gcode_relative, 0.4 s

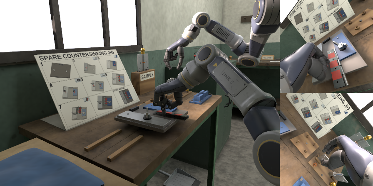R 439 -307 177, 0 0 -100, 99 12 0, 21, tips 15 28 125, 24 63 126, 6 65 126, -10 41 65, -22 39 60. L 405 1 60, 18 -2 -98, -97 13 -18, 0, tips 21 -44 80, 17 -49 125, 6 -43 74, -10 -40 67, -22 -39 60. Base. Camera 235 624 296, 37 -89 -25, -93 -37 -4

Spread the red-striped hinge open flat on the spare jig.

T1 G91 G1 X0.2 Y-1.4 Z-0.5 A0.0 B0.0 C0.0 S10.1
T1 M100 (thumb) 0.0 2.2 -0.4
T1 M100 (index) 0.1 -2.5 -0.4
T1 M100 (middle) 0.0 -1.6 0.1
T2 G91 G1 X0.0 Y-2.0 Z4.7
M100 (base) 0.0 -0.4 -0.1
